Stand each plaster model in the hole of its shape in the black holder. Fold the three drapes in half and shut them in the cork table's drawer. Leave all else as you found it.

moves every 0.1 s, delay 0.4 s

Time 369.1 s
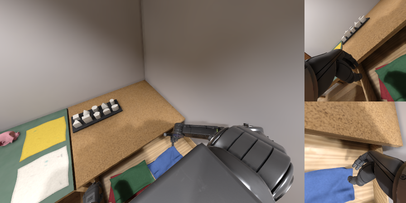C546 R538685318495588453510547588027t512519604i517559605m504559605r489560602l477561592e597596289 L437664252491599514554517418022t512478605i518444605m503443605r489443602l477441592e432609156

R479487449487510518500
R479487450487510518500
R482488455487512517500
R484489460487514516500
R486490464487516514500
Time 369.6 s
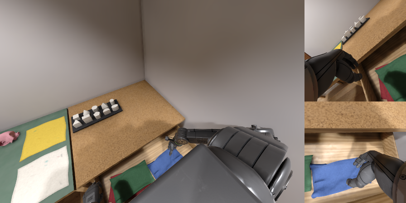C546 R531681303474579444509560580044t512512604i517568605m504568605r489568602l477570592e601592285 L437664252491599514554517418022t512478605i518444605m503443605r489443602l477441592e431609156

R487491464487516514500
R488491465487516514500
R488492465487516513500
R490492468488517512500
R491493470488518511500
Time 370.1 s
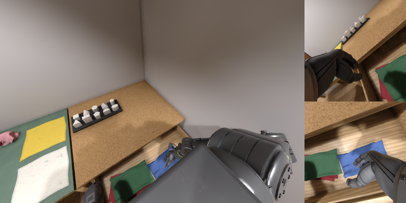C546 R522675284446558438505575566044t512511604i517568605m504568605r489568602l477570592e606591277 L437665252491599514554517418022t512478605i518444605m503443605r489443602l477441592e431609156

R494494474489519510500
R496495477489519509500
R498495479489520509500
R499496481489520508500
R501496482489521507500
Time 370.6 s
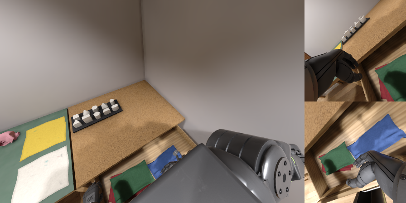C546 R516670268421532448503588548044t512511604i517568605m504568605r489568602l477570592e608591267 L437665252491599515554517418022t512478605i518444605m503443605r489443602l477441592e431609156

R503497484490521506500
R505497485490521505500
R507498486490521504500
R509499487490522503500
R512500487490522503500
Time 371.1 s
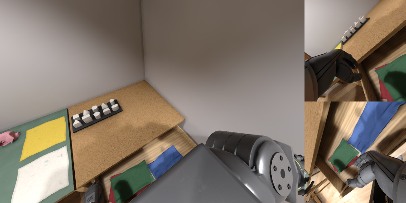C546 R514668260406514470503595532044t512511604i517568605m504568605r489568602l477570592e609590257 L437665252491599515554517418022t512478605i518444605m503443605r489443602l477441592e431609156

R514500488491523502500
R516500488492523500500
R517502489492523499500
R519503488492523498500
R521504488492523498500e498491480
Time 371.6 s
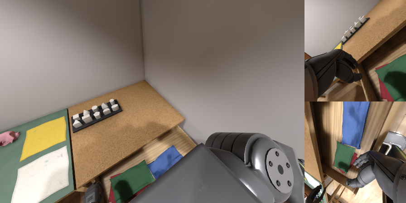C546 R517667255400505500505598516044t512511604i517568605m504568605r489568602l477570592e609587248 L437665253491599515554517418022t512478605i518444605m503443605r489443602l477441592e431609156

R522504488493523498500e500493489
R525506487493523496500e501496497
R529508486494523494500e501498499
R531509485494523493500e500498498
R531509484494522493500e499499495
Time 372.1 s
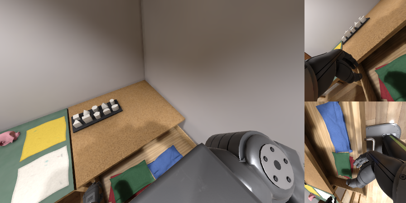C546 R524667252405507530509600503044t512511604i517568605m504568605r489568602l477570592e609583237 L437665253491599515554517418022t512478605i518444605m503443605r489443602l477441592e431609156

R526508486495519495500e498500494
R520506490496514496500e498500495
R511503494498509497500e499500497
Re499500498
hold
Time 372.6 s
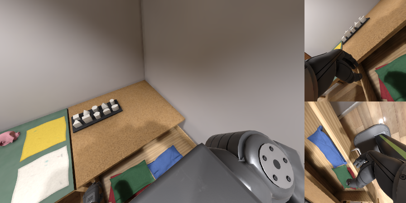C546 R538671246423519561515598488044t512511604i517568605m504568605r489568602l477570592e609582236 L437665253491599515554517418022t512478605i518444605m503443605r489443602l477441592e431610156

hold
hold
hold
R499500502
hold
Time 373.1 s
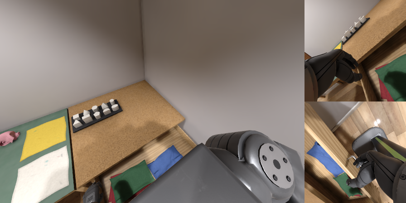C546 R543673243432524570517597483044t512511604i517568605m504568605r489568602l477570592e608582234 L437665253491598515554517418022t512478605i518444605m503443605r489443602l477441592e431609156

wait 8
R499507499500500501500e498508504
R498515498501500502500e494518508
R497526496502500503500e489529513
R496534494503501503500e482534508
R495539494503501503500
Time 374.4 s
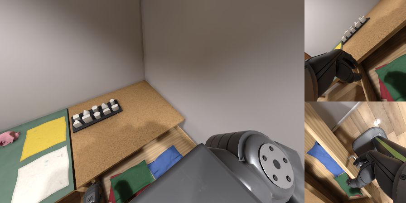C546 R543673244433524570517597483044t512511604i517568605m504568605r489568602l477570592e608582234 L437665253491598515554517418022t512478605i518444605m503443605r489443602l477441592e431610156

R494540493503501503500
R493536496502500503500
R491530499502500502500
R489520504501501501500
R488512507
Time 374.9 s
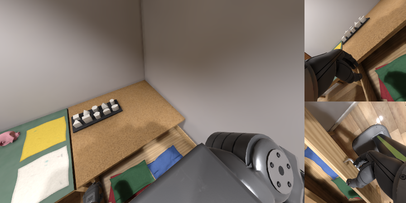C546 R542682242432519571513598486044t512511604i517568605m504568605r489568602l477570592e603593237 L437665253491599515554517418022t512478605i518444605m503443605r489443602l477441592e431609156

R487506509499501500500
R488504510
R489503509
R492503507
R495502504500501500500
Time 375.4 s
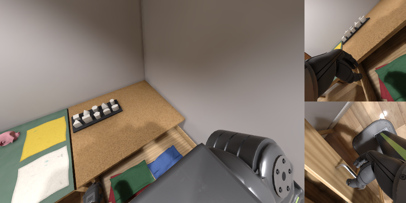C546 R538695241432514573509599490044t512511604i517568605m504568605r489568602l477570592e594603235 L437665253491599515554517418022t512478605i518444605m503443605r489443602l477441592e432610156

hold
hold
hold
Rt500505500i500495500m500495500r500495500l500496500
hold
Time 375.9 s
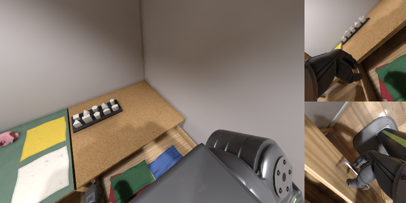C546 R534697245433514573509599489044t512511604i517568605m504568605r489568602l477570592e592605236 L437665253491599515554517418022t512478605i518444605m503443605r489443602l477441592e432610156

Rt500505500i500495500m500495500r500495500l500496500
Rt500504500i500495500m500495500r500495500l500496500
Rt500504500i500495500m500495500r500495500l500496500
Ri500495500m500495500r500495500l500496500
Rt500504500i500495500m500495500r500495500l500496500
